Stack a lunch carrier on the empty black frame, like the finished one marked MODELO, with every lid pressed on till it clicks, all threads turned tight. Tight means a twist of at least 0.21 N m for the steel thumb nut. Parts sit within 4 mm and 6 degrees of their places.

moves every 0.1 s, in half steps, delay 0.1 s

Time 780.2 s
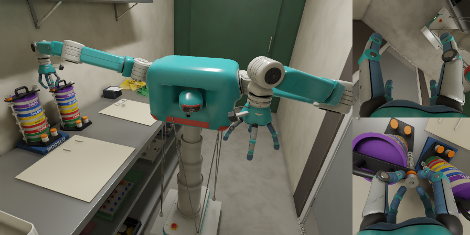C528 R318602528499600498444498417035t500475624i524500623m500524623r476500623e380546491 L556591372501600501405500531126t500573623i573500623m500427623r427500623e621561391

R501498502501394504500e504484507
R500498500501394504500
R500498500501392504500
R502498501503398503500t500505500i495500500m500496500r504500500
R501500502501422502500t500512500i488500500m500488500r511500500e507488509
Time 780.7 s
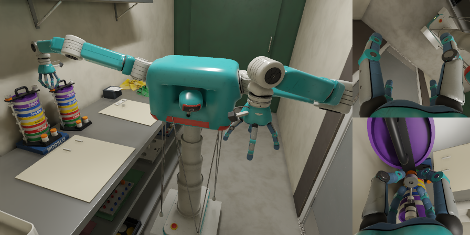C528 R318602528499600498548498412034t500476624i524500623m500524623r477500623e381542492 L556591372501600501405500531126t500573623i573500623m500427623r427500623e621561391

R500500500500450500500t500505498i494500498m500494498r506500498
R501500502500476500500t500503500i497500500m500497500r502500500
Rt500505498i495500498m500496498r504500498
Rt500510497i488500496m500488496r511500496
Rt500515493i481500490m500481491r519500491
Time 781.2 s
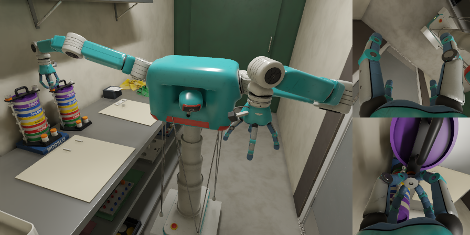C528 R318603528500600498567498426022t500482624i518500623m500518623r482500623e381541494 L556591372501600501405500531126t500573623i573500623m500427623r427500623e621561391

R500498500500502500500t500516492i479500489m500479489r520500490
R500498500500516500500m500480489
R500498500500534500500
R500498500499564498500
R500498500497592497500
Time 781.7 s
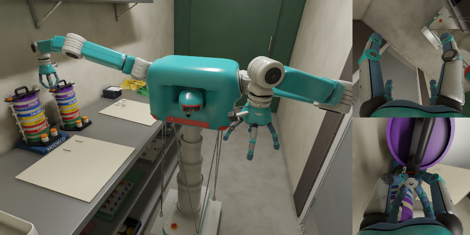C528 R318603528499600498552498414020t500483623i517500623m500517623r483500622e381543492 L556591372501600501405500531126t500573623i573500623m500427623r427500623e621561391

R500498500497604497500e496512495
R501498502499606496500
R501498502499608496500
R501498502499606496500e498512492
R501498502499608496500
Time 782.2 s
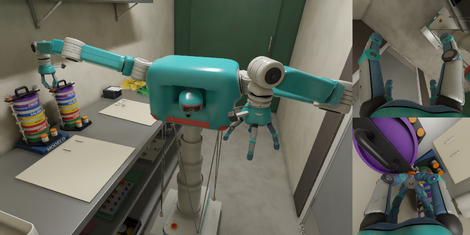C528 R318603528500600498449498414020t500483623i517500623m500517623r483500622e379546490 L556591372501600501405500531126t500573623i573500623m500427623r427500623e621561391

R501498502499608496500
R501498502499606498500
R501498502499606498500e499508496
R501498502497608497500
R501498502497608497500
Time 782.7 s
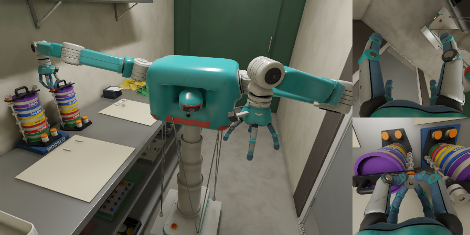C528 R318603528499600498401499487020t500483623i517500623m500517623r483500622e379550489 L556592372501600501405500531126t500573623i573500623m500427623r427500623e621562391

R501498502499606496500
R501498502499606496500e499506498
R502498501497608497500
R502498501498608499500
R502498501499606496500
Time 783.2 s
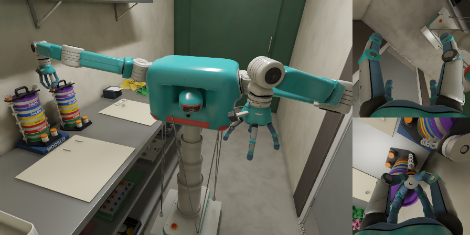C528 R318603528500600497436502577020t500483623i517500623m500517623r483500622e378553488 L556591372501600501405500531126t500573623i573500623m500427623r427500623e621561391

R502498501499606496500
R502498501499606496500e498504501
R502498501499608496500
R502498501498608499500
R502498501499608498500
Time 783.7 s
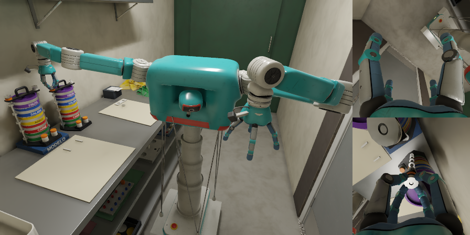C528 R318603528500600498530502595020t500483623i517500623m500517623r483500622e377555487 L556591372501600501405500531126t500573623i573500623m500427623r427500623e621561391

R502498499499606496500e499504498
R502498499499608496500
R502498499497608497500
R500498500497606497500
R500498500499606496500e502502499
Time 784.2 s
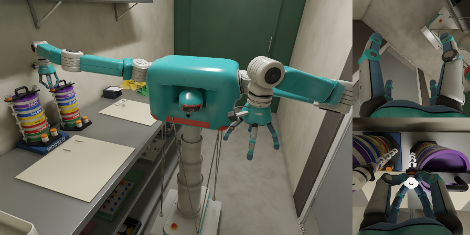C528 R318602528499600497599501516020t500483623i517500623m500517623r483500622e377557487 L556591372501600501405500531126t500573623i573500623m500427623r427500623e621561391

R502498499499602496500t500512494i484499492m500485493r514499493
R500498500499578498500t500504498i494500498m500495498r505500498
R500498500499550498500t500499500i501500500m500501500r499500500
R500498500500524500500t500498500i502500500m500502500r498500500
Rt500497500i503500500m500503500r497500500
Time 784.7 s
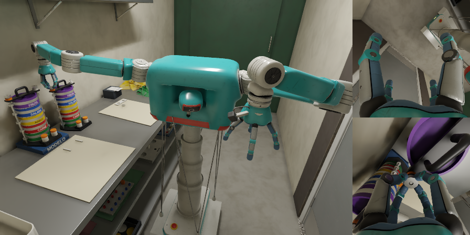C528 R318602528500600498590499457023t500481624i518500624m500518623r482500623e377558487 L556591372501600501405500531126t500573623i573500623m500427623r427500623e621561391

Rt500496500i504500500m500504500r496500500
Rt500495500i506500500m500505500r495500500
Ri504500499
hold
R501496504500496500500
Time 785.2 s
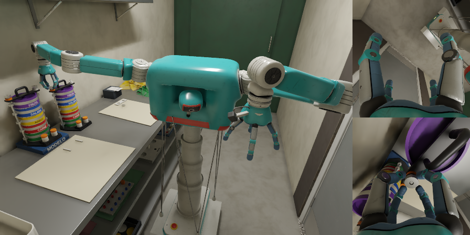C528 R318603527499600498590500456034t500476624i522500623m500524623r476500623e377558487 L556591372501600501405500531126t500573623i573500623m500427623r427500623e621561391

R501494504500482500500
R501492504500460500500i503500501
R501494504501430502500
R501498502499404504500i504500501e502490499
R500500500499394504500i501500500
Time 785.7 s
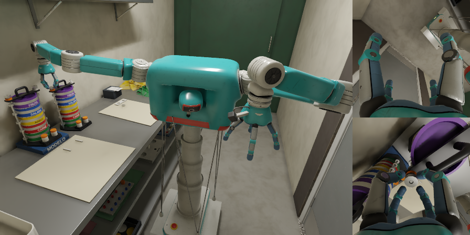C528 R318602528499600498600501505035t500476624i525500623m500524623r476500623e377557487 L556591372501600501405500531126t500573623i573500623m500427623r427500623e621561391

R502498501501394504500
R501498502501394504500i499500500
R501498502501394502500e503490503
R501498502501392502500
R501496502501392504500
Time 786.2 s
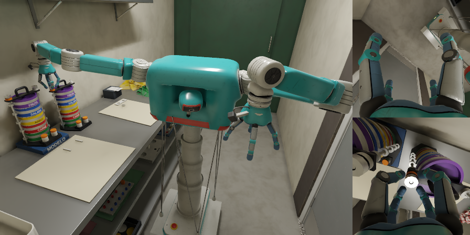C528 R318602528500600497550502587035t500476624i525500623m500524623r476500623e377555488 L556591372501600501405500531126t500573623i573500623m500427623r427500623e621561391

R501498502501394504500
R501500502501394504500e502490499
R501498502501394504500
R501496502501392504500
R501498502501392504500e500488506
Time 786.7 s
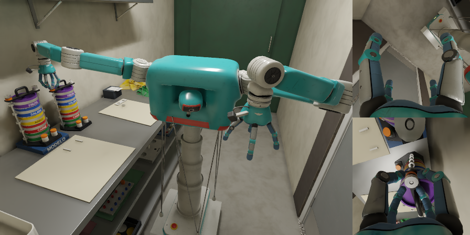C528 R318602528499600498463502593035t500476624i524500623m500524623r476500623e378553488 L556591372501600501405500531126t500573623i573500623m500427623r427500623e621561391

R498498501501394502500
R501498502501394502500
R501498502501394504500
R501498502501394504500e503486503
R499498504501392504500r498500501
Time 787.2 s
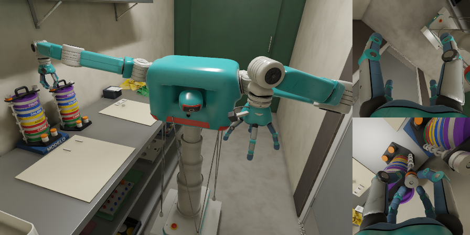C528 R318602528500600498400500509035t500476624i524500623m500524623r477500623e379550489 L556591372501600501405500531126t500573623i573500623m500427623r427500623e621561391

R501498502501392504500
R502498499501394504500e501488504
R500498500501392504500
R499498502501394504500
R501498502501394502500e505486509
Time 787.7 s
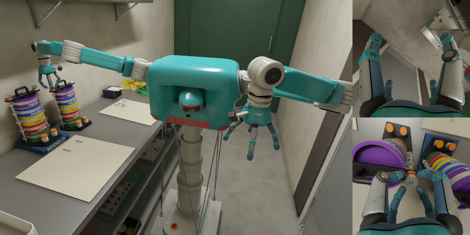C528 R318602528499600497432497427035t500476624i524500623m500524623r476500623e379547490 L556591372501600501405500531126t500573623i573500623m500427623r427500623e621561391

R500496500503394503500
R500496500501392504500
R502498499501392504500e504484507
R501498502501394504500
R501498502501402504500
